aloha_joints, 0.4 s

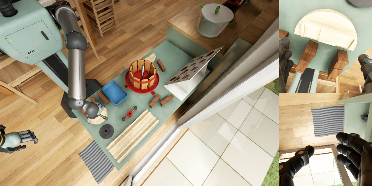R joints 124 60 -127 104 -75 18 42, 503 -368 164, 1 10 -99, 1 99 10, 40, tips 0 -30 145, 23 28 147, 0 28 147, -23 28 146. L joints 102 -13 -140 52 -59 56 -98, 572 -10 63, -30 0 -95, 24 -97 -8, 122, tips 0 71 145, 23 -69 147, 0 -69 147, -23 -69 147. Torso joints 656. Base. Camera 965 5 912, -31 33 -89, 70 72 2
[1.775, -0.227, -2.442, 0.906, -1.026, 0.974, -1.703, 0.97, 0.000, 0.071, 0.145, 0.023, -0.069, 0.147, 0.000, -0.069, 0.147, -0.023, -0.069, 0.147, 2.165, 1.049, -2.213, 1.823, -1.314, 0.315, 0.729, 0.32, 0.000, -0.030, 0.145, 0.023, 0.028, 0.147, 0.000, 0.028, 0.147, -0.023, 0.028, 0.146, 0.656, 0.000, 0.000, 0.000]

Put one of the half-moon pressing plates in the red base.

[1.772, -0.238, -2.471, 0.897, -1.003, 0.994, -1.744, 0.96, 0.000, 0.071, 0.145, 0.023, -0.068, 0.147, 0.000, -0.068, 0.147, -0.023, -0.068, 0.147, 2.165, 1.049, -2.212, 1.822, -1.314, 0.315, 0.729, 0.32, 0.000, -0.030, 0.144, 0.023, 0.027, 0.147, 0.000, 0.028, 0.147, -0.023, 0.028, 0.146, 0.656, 0.000, 0.000, 0.000]
